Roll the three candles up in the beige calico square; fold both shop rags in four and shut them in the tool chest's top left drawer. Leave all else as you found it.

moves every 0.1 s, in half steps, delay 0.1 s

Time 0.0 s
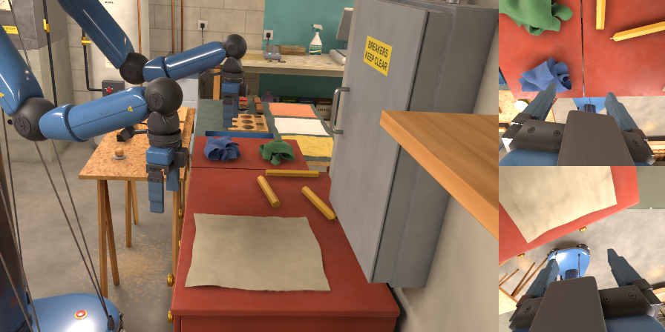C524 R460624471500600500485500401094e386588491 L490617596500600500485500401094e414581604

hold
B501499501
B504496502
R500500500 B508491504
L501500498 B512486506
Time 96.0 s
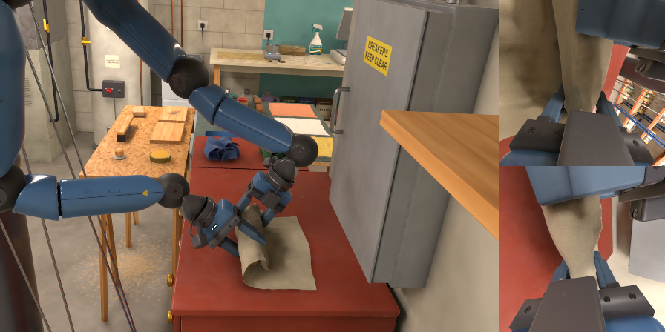C524 R512648464580560504560420504044e391600433 L504648491448586497415448495064e466566520

R500500500500500504500 L500500500500500496505
R498502500501500510500 L502500500499500492500
R498504500501500516500 L500500502501500488500
R498506500500500522500 L502500502501500484500
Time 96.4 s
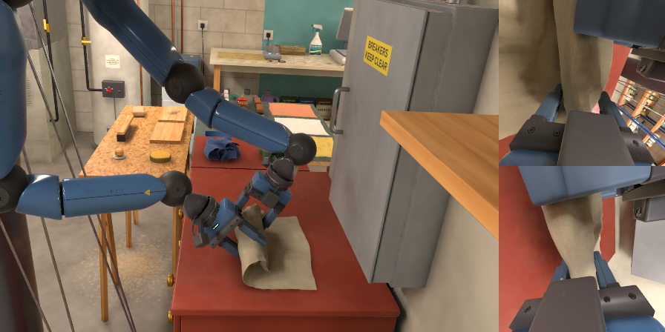C524 R512648464575566504566425504044e393600434 L505648491453588497412453495069e461572521

R496508502498500526500 L502502500501500482504
R496508502498500528500 L502500500501500482500
R496508500498500528500 L502498500503500482500
R496506498500500526500 L502500502502500480500
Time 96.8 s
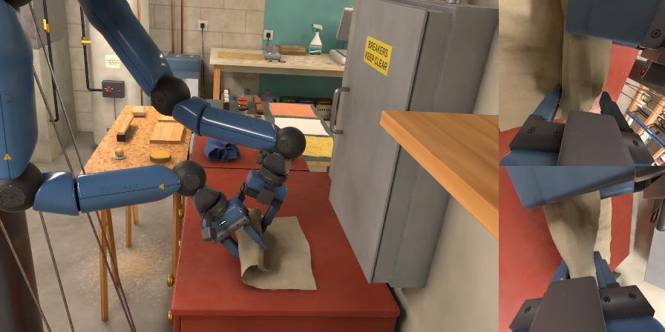C524 R511650465562578503578438505044e398601436 L505648491464593498407464495073e455579523

R496506500500500526500 L502500500500500480500
R496506500498500528500 L500498500501500482500
R496506500498500528500 L500498500501500482500
R496504500498500528500 L500500500502500480500
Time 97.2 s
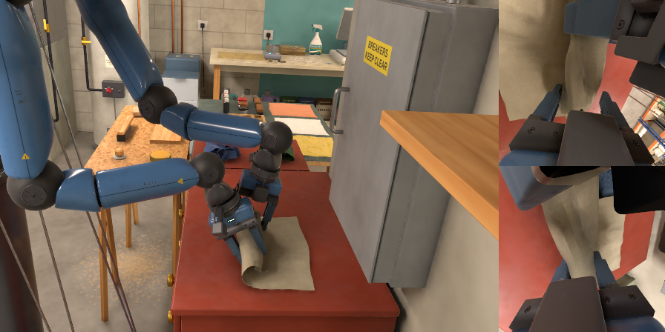C524 R510652464545589502589455506044e407601439 L506648491479598499402479494073e447585525

R496504500498500528500 L500500500502500480500
R496504500500502526500 L500498500500500480500
R496504500500502526500 L500498500500500480500
R496502498498500528500 L498498500501500482500
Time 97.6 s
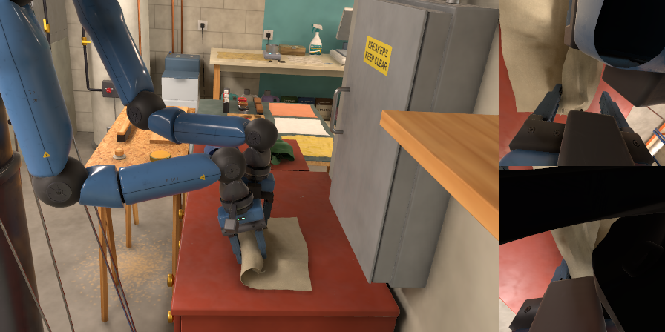C524 R510654465523597501597477505044e419600442 L506648491496600500400496494073e437591527

R496502498498500528500 L498498500501500482500
R496502500498500526500 L498498500500500480500
R496500500500500526500 L498498500502500480500
R496496500500500528500 L498498500502500480500
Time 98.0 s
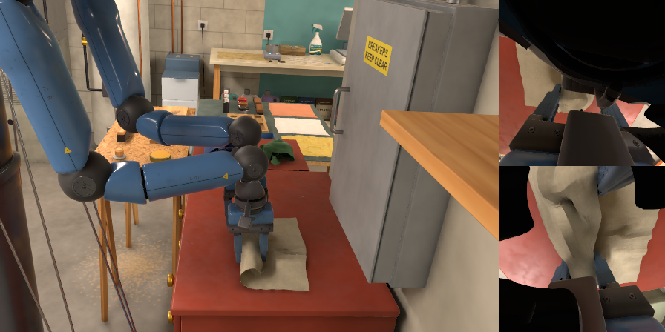C524 R509654464504600499600496506044e428598444 L505647491509600500401509494073e431594529

R496496500498500528500 L496498500500500480500
R496496500498500526500 L498496500501500482500
R496494500498500526500 L498496500503500482500
R496494500500500528500 L498496498502500480500
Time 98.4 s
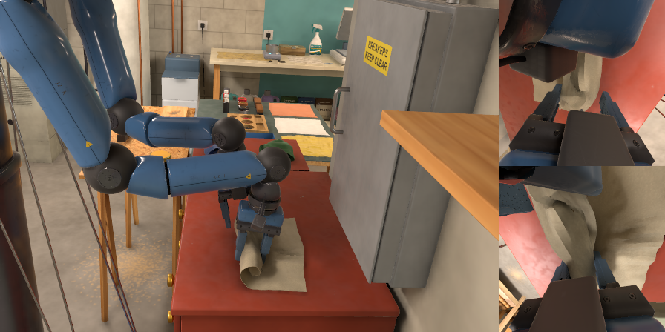C524 R508654464481598498598520505044e441593447 L505646491525597502403526495073e422597532

R494494500500500528500 L498496500500500480496
R494492500498500528500 L496496500500502480500
R496490500498500526500 L496494500500500480494
R496490500500500524500 L498494500501500482500
